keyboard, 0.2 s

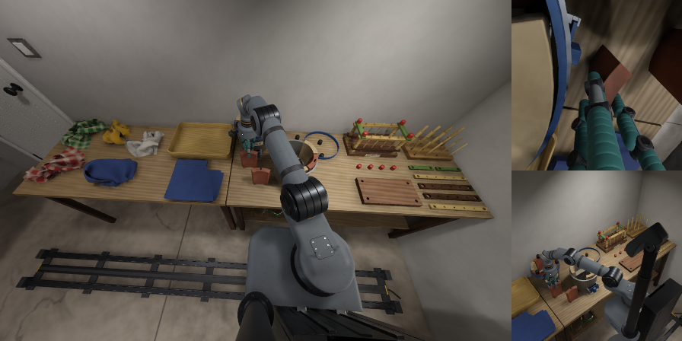R -41 784 631, 0 99 -11, 87 -5 -48, 32. Base. Camera 900, 0 84 54, 100 0 0

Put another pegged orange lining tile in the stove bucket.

> r13 x32
